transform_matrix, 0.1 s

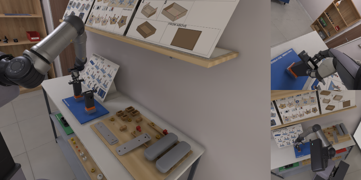R 521 -107 169, 0 -2 -100, 63 78 -1, 31, tips 13 15 104, 20 60 106, 4 59 105, -8 37 46. Base. Camera -422 -632 655, 88 9 -47, 14 -99 5
matrix: -0.777 0.630 0.001 0.521 0.630 0.777 -0.017 -0.107 -0.011 -0.012 -1.000 0.169; gripper: 0.031; thumb: 0.013 0.015 0.104; index: 0.020 0.060 0.106; middle: 0.004 0.059 0.105; ring: -0.008 0.037 0.046
base: 0.000 0.000 0.000

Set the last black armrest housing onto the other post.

matrix: -0.777 0.630 0.001 0.521 0.629 0.777 -0.017 -0.107 -0.011 -0.012 -1.000 0.202; gripper: 0.044; thumb: 0.013 0.011 0.104; index: 0.020 0.066 0.105; middle: 0.004 0.066 0.105; ring: -0.008 0.035 0.051
